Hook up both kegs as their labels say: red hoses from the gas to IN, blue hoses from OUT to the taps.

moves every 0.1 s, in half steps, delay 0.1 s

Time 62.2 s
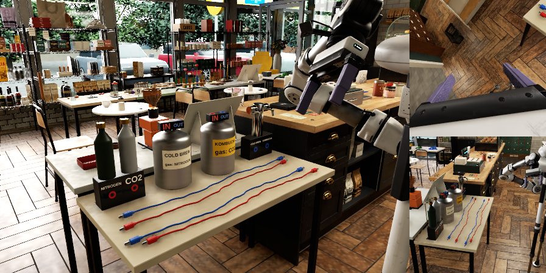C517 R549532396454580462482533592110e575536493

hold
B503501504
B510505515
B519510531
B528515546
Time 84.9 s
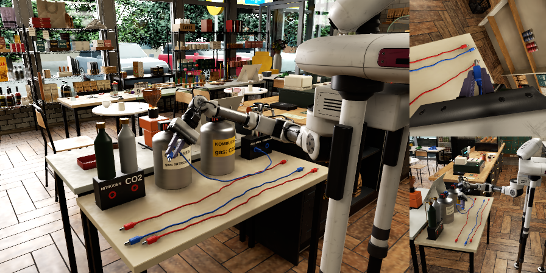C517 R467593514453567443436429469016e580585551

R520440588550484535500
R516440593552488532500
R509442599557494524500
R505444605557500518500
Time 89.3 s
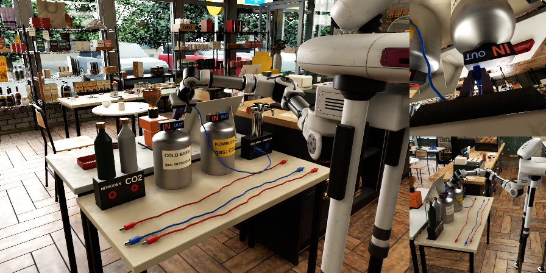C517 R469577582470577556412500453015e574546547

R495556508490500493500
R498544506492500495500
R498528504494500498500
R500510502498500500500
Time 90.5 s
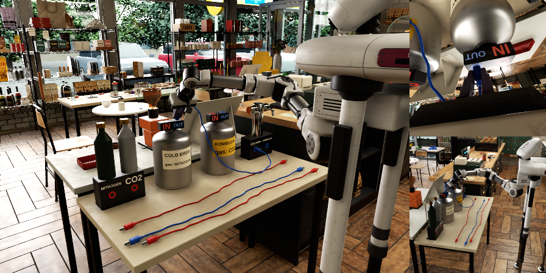C517 R469576582469576557412500453024e575545547

hold
hold
R500498496
R505488488500502500500
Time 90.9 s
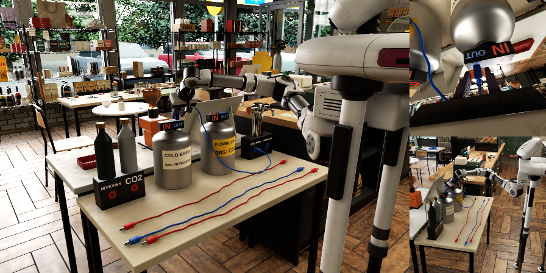C517 R469576581469576557412500453031e575545547

R510480469496506504500e504494500
R514478441491514509500
R514488417485524519500
R511506396480534527500
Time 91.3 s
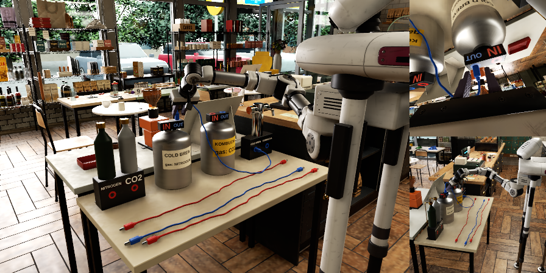C517 R471572573470577556409494460031e576544547

R505526390474542530500
R499540388472546532500
R495548389472546532500e468534506
R493552389472546534500
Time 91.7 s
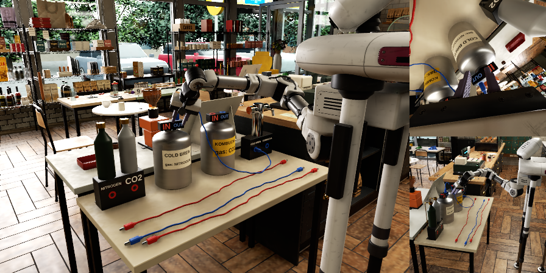C517 R471579547468580551406465496031e573547548

R489554393472546534500
R487558395472546536500
R483562397471542538500
R479566400471538540500
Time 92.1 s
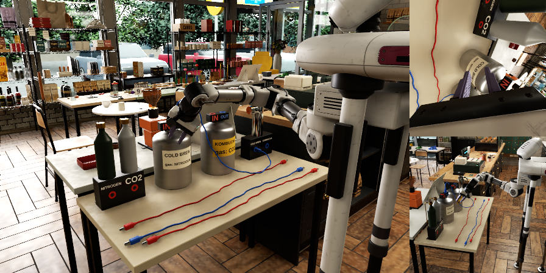C517 R468591525462580547423445533031e564556548

R468572408471530544500e456580495
R457576417471522550500
R451578429468510552500
R444576440464498552500
